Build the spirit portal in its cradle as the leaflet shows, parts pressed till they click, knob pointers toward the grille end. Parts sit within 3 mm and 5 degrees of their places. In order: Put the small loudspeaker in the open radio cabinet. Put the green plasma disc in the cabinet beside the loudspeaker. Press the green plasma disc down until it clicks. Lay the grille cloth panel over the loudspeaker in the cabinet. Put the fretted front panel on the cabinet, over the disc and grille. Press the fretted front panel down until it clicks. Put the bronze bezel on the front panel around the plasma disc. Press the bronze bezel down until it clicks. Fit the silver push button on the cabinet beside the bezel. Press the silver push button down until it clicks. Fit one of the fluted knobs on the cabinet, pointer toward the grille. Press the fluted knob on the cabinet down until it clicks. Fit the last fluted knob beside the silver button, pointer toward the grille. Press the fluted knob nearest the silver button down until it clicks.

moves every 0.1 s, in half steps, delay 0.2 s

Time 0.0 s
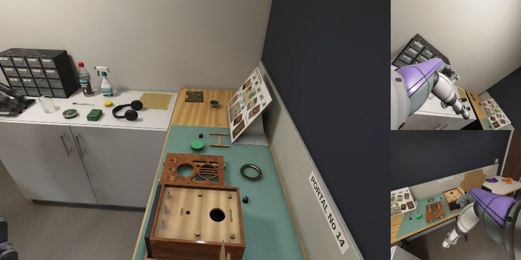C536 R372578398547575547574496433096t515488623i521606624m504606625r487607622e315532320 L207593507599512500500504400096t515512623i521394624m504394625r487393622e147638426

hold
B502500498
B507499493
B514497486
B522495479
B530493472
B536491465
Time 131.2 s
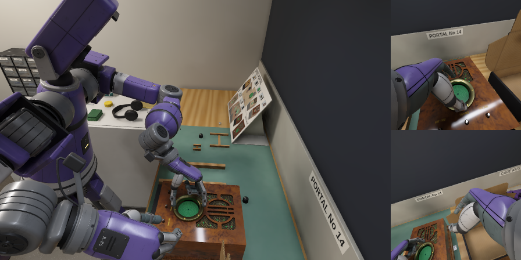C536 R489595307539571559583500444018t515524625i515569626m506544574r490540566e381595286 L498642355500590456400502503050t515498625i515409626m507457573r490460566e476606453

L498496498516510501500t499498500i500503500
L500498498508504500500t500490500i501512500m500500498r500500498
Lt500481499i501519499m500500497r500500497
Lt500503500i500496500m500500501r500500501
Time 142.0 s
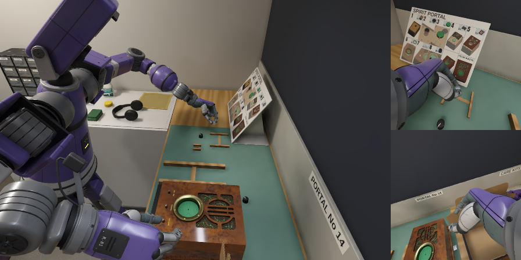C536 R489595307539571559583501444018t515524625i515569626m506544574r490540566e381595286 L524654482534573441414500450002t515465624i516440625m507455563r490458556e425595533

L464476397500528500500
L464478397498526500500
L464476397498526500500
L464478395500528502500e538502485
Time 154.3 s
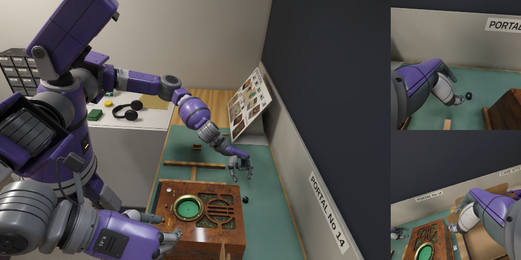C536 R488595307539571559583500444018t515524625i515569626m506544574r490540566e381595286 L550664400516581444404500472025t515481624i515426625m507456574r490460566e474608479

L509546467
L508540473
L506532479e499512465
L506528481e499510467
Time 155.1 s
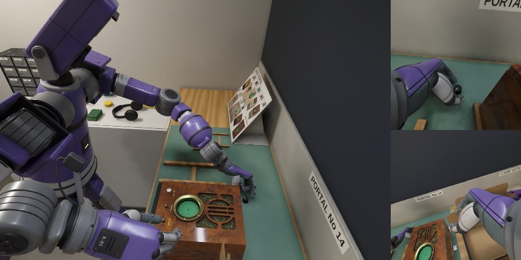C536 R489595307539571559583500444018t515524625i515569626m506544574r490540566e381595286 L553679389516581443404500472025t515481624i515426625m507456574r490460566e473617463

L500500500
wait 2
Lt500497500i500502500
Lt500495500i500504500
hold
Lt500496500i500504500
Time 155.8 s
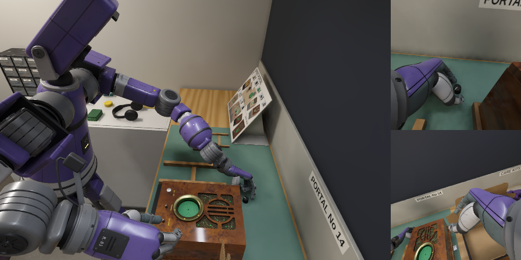C536 R489595307539571559583500444018t515524625i515569626m506544574r490540566e381595286 L553679389516581443404500472023t515480624i515426625m507456574r490460566e473617462

Lt500497500i500504500
Lt500497500i500504500
Lt500497500i500504500
Lt500497500i500504500
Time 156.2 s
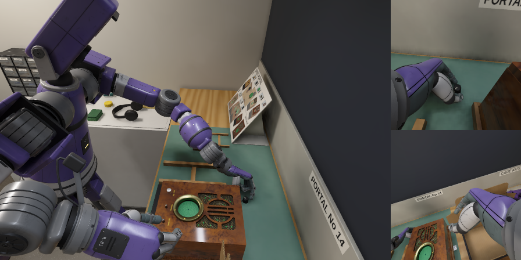C536 R489595307539571559583500444018t515524625i515569626m506544574r490540566e381595286 L553679389516581443404500472017t515475624i515431625m507456574r490460566e473617462

Lt500496500i500504500
Lt500496500i500504500
Lt500496500i500504500
Lt500498499i500502499
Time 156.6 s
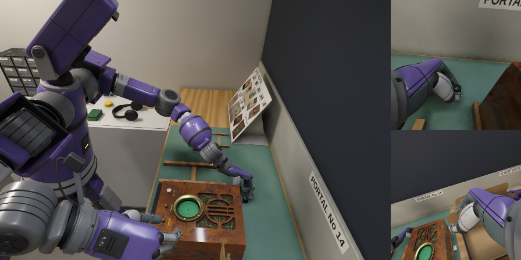C536 R489595307539571559583500444018t515524625i515569626m506544574r490540566e381595286 L553679389516581443404500472011t515472624i515435625m507456574r490460566e473617462

Lt500492497i501508497m500500498r500500498
Lt501486495i502514495m500500497r500500497
Lt501484495i502515495m500500497
Lm500500497r500500497
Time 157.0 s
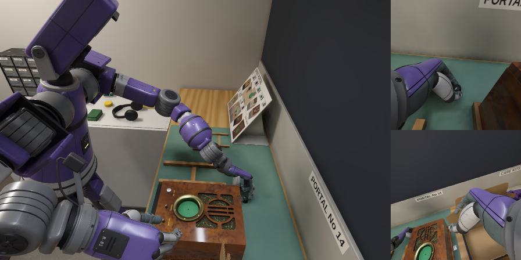C536 R489595307539571559583500444018t515524625i515569626m506544574r490540566e381595286 L553679389516581443404500472008t515470624i515437625m507456573r490460565e473617462

Lt501488497i502512496m500500497r500500497
Lt501493498i501507498m500500497
Lt501495499i501505499m500500497r500500497
L500494500m500500497
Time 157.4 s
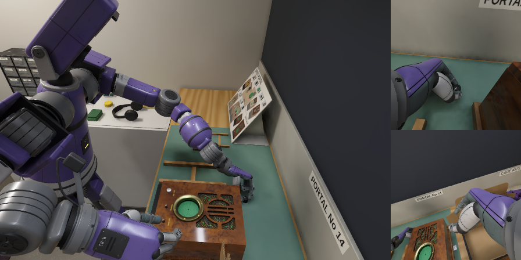C536 R489595307539571559583500444018t515524625i515569626m506544574r490540566e381595286 L553679389516581443404500472007t515469624i515438625m507456569r490460561e473617462

L498472500500502500500m500500497r500499497
L498442498500504500500t500494499i500507499m500500497
L495416497500510500500e514450531
L489402494500514500500t500493499i501507498r500499499e515438536
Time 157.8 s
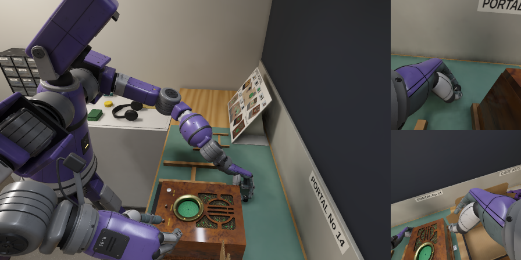C536 R489595307539571559583501444018t515524625i515569626m506544574r490540566e381595286 L552676389516581443404500473008t515470624i516437625m507456565r490459558e473616463

L484394491500518500500t501492498i502508497m500499499e513434535
L477394485500522500500t501490497i502510497r500499499e510434531
L469392480500526500500t501491498i501507498
L462400474500530500500t501490497i501509497
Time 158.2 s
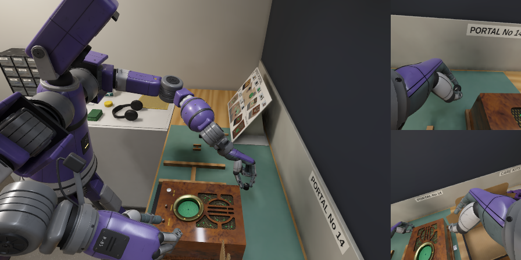C536 R489595307539571559583501444018t515524625i515569626m506544574r490540566e381595286 L549655387510581442401500483008t515470624i516438625m507455564r490458557e476605470

L453410470500532502500t501492498i501508498m500500499r500499499
L446414465500536502500t501491497i501510497
L437422459500538500500t501489497i501511497e501452506
L432430454500542500500t502487497i502513496
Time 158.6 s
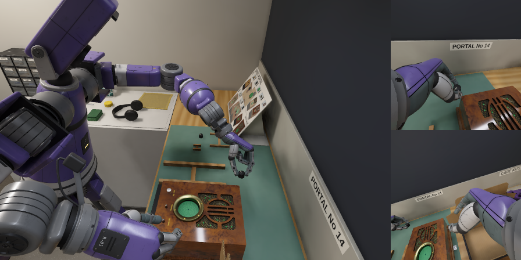C536 R489595307539571559583501444018t515524625i515569626m506544574r490540566e381595286 L540635381498581441400500504008t515469624i516437625m507455563r490457556e477593475

L425442448500544500500t501489497i502511497
L419450445500546500500t501487496i502513496
L414464442500548500500t501486495i502515495
L412472439500550502500t501484495i502516494
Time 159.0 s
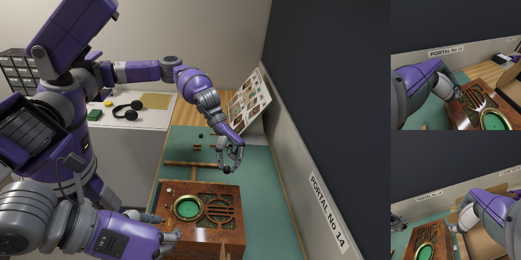C536 R488595307539571559583500444018t515524625i515569626m506544574r490540566e381595286 L525621372481581445406501534008t516469624i516438625m507455562r490456555e477585475

L410488439500550502500
L412498439500550500500
L412514439500552500500t501486496i502514496e505524444
L414526440500552500500t501491498i501509498e501530437
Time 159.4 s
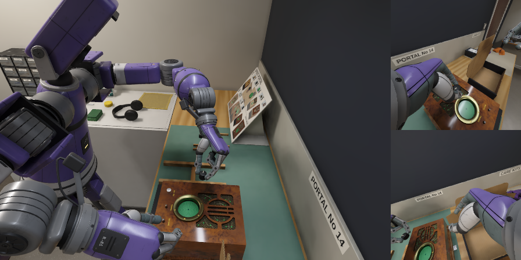C536 R489595307539571559583500444018t515524625i515569626m506544574r490540566e381595286 L506617359462581455423500564007t515469624i515438625m507455562r490456555e478585468

L419546445500552500500t501494499i501506499e497544432
L427560448500550500500i501507498m500500501r500500501e492554429
L447576461500544500500e489558434
L465576472498536500500t500492498i501508498e484552446
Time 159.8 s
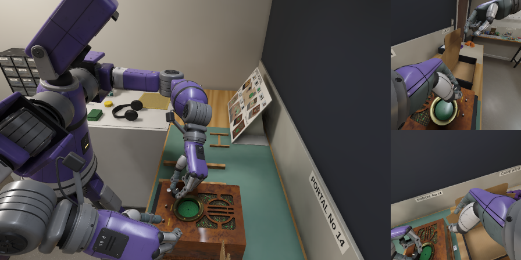C536 R488595307539571559583500444018t515524625i515569626m506544574r490540566e381595286 L488623348449581472452500588008t516469624i515437626m507455562r490456555e479592456

L482566486500520500500t500493498i501507498e488532469
L491554494500508500500t500491497i501509497e495514485
L498528500t501493498i501507498e498502498
hold
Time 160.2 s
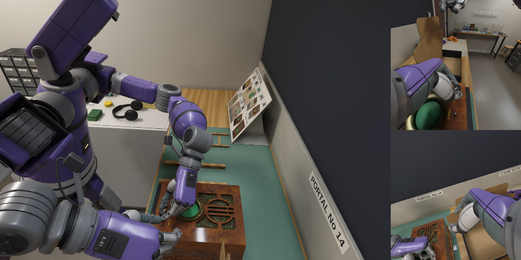C536 R489595307539571559583500444018t515524625i515569626m506544574r490540566e381595286 L481638343443581484472500596008t515470624i515437625m507455563r490456556e476602444

Lr500501500
hold
hold
hold
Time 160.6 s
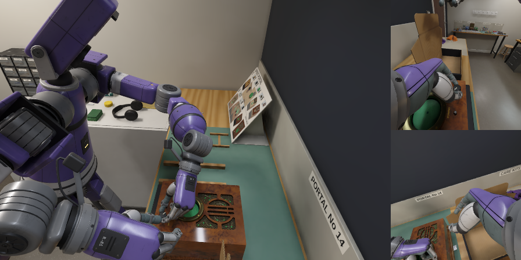C536 R489595307539571559583501444018t515524625i515569626m506544574r490540566e381594286 L481640343444581483472500596008t516470624i515438625m507455563r490457556e476602444

L500502500
L500506500
L500510498
L500508498
L500506500
L500506502
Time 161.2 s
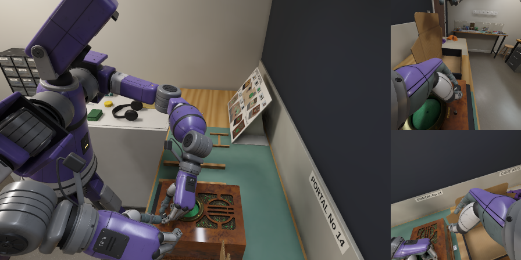C536 R489595307539571559583500444018t515524625i515569626m506544574r490540566e381594286 L481641343444581483472500596008t516470624i515438625m507455563r490457556e476603444

L500508500
L500508500
L500506500
L500506500
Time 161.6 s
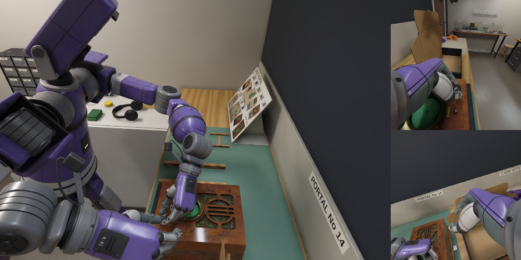C536 R489595307539571559583500444018t515524625i515569626m506544574r490540566e381594286 L481643343444581483472500596008t516470624i515438625m507455563r490457556e476604444

L500506500
hold
hold
L500500498502510500500
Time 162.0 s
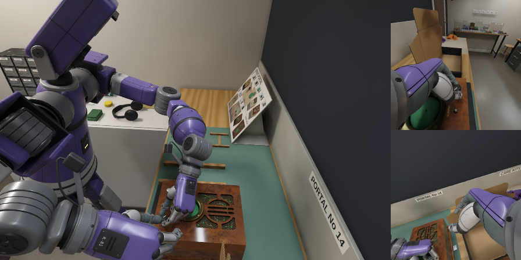C536 R489595307539571559583500444018t515524625i515569626m506544574r490540566e381594286 L481644343444581483472500596008t516470624i515438625m507455563r490457556e475605444

L500500498502520500500
L501502496500526500500
L501502496500528500500t499492498i501508498
L501502496500530500500e485484442
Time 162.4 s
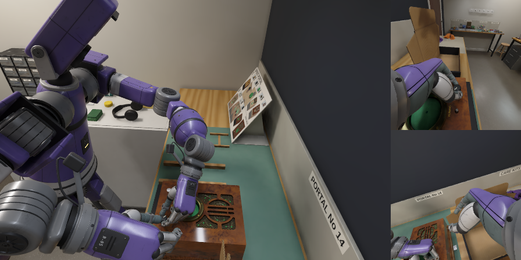C536 R489595307539571559583500444018t515524625i515569626m506544574r490540566e381594286 L481644343442581489481499598008t516470624i515438625m507455563r490457556e474605438

L501500496500528500500t499490497i502510497
L500500498500522500500t500489497i502511497
L500500498500516500500t500487496i502513496
L500500500500510500500t501485496i502514495r500499499
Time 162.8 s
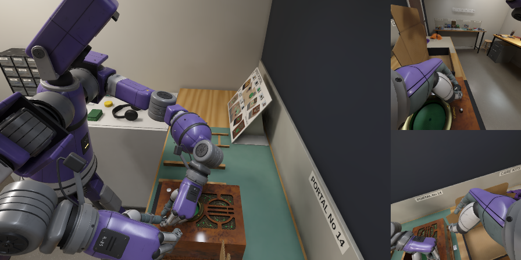C536 R488596307539571559583501444018t515524625i515569626m506544574r490540566e381595286 L481644343441581499499500600008t516470624i515438625m507455563r490457556e471603429

Lt500491497i501509497m500500499
Lt500493498i501506498
Lm499500500r500500501
hold
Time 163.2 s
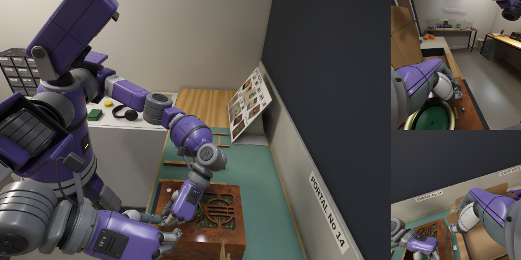C536 R488595307539571559583500444018t515524625i515569626m506544574r490540566e381595286 L481644343441581504507500600008t515469624i516438625m507455563r490456555e469602423

Lm500500501
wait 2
Lt500497499i500504499
Lt500501500i500501500
Li500499500
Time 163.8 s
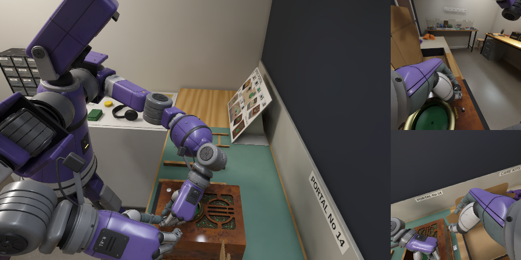C536 R488595307539571559583500444018t515524625i515569626m506544574r490540566e381595286 L481644343441581504507500600008t515470624i516437625m507455563r490457556e469602423

Lt500501500i500498500
Lt500502500i500498500
Lt500503500i500497500
Lt500505500i500495500m500501504r500502503
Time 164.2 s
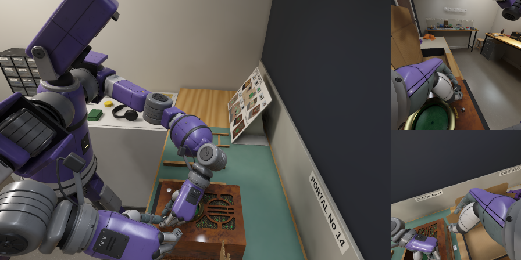C536 R489595307539571559583500444018t515524625i515569626m506544574r490540566e381595286 L481644343441581504507500600011t515471624i516436625m507455563r490457556e469602423

Lt500505500i500495500m500502507r500501505
Lm500502507r500501505
Li499498500m499500506r500501505
L500486500500498500500r500501504
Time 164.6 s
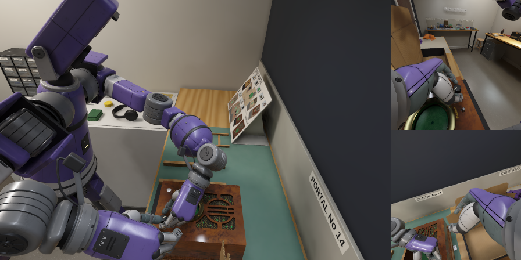C536 R489595307539571559583500444018t515524625i515569626m506544574r490540566e381595286 L481644343441581504507500600018t515477624i516430625m507457569r490458560e469602423

L500460500500494500500m500500502r500501504
L502436500500484498500m500500502r500501502e527468548
L501426504500468498500e537462579
L501438506500454500500e536464595
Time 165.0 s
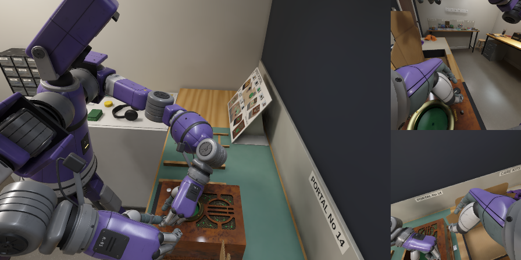C536 R489595307539571559583500444018t515524625i515569626m506544574r490540566e381595286 L481639343441581502504500600019t515477624i515429625m506457573r490459565e470600425

L500462508500448502500
L499490506500446502500
L497516505500448502500
L495536505498452502500
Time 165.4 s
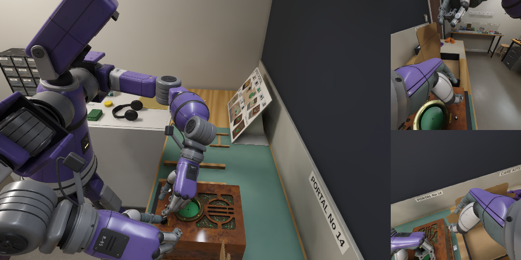C536 R489595307539571559583500444018t515524625i515569626m506544574r490540566e381595286 L481628344444581484472499596020t515478624i515429625m506457574r490460566e477593442

L497550504498462500500e505474527
L498554502500474500500e502482511
L500542500e500498500
L500532500
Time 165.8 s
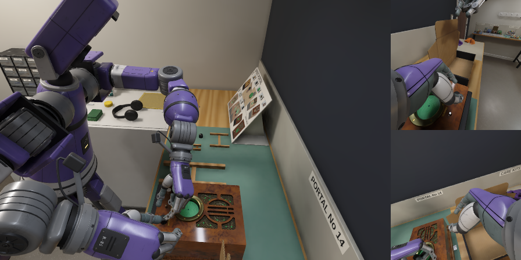C536 R489595307539571559583501444018t515524625i515569626m506544574r490540566e381595286 L481636344452581467444500583020t515478624i515429625m506457574r490460566e479588453

L500528500
L500524500
hold
hold
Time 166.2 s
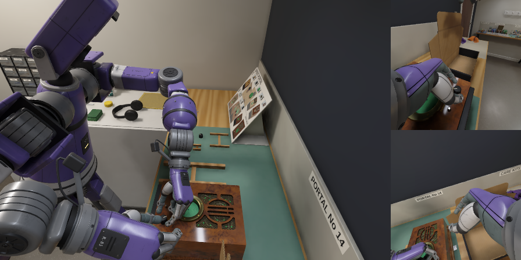C536 R489595307539571559583500444018t515524625i515569626m506544574r490540566e381595286 L481643344453581466441500581020t515478624i515429625m506457574r490460566e479589453

hold
Lt500496500i500505500
hold
Li500505500
Lt500497500i500505500
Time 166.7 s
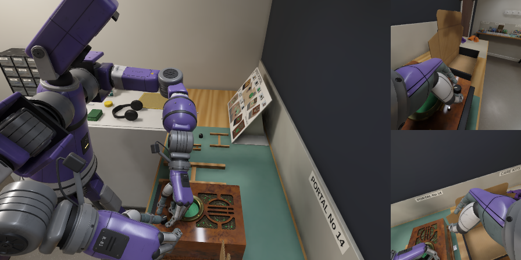C536 R489595307539571559583500444018t515524625i515569626m506544574r490540566e381595286 L481644344453581466441500581017t515476624i515431625m506457574r490460566e479590452

Li500505500
Lt500497500i501505500
Lt500497500i501505500
Lt500497500i500503500
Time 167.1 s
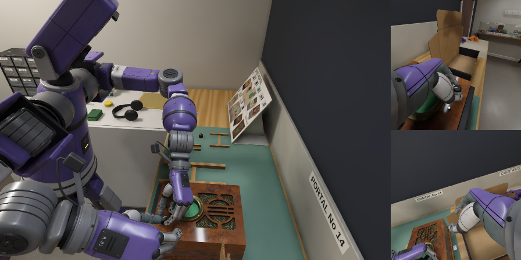C536 R489595307539571559583500444018t515524625i515569626m506544574r490540566e381595286 L481644344453581466441500581011t515472624i515437625m506457574r490460566e479590452

Lt500498500i500504499
Lt500492498i501510497m500500498r500500498
Lt501485496i502516494m500500497r500500497
Lt502484495i503517494m500500497r500500497
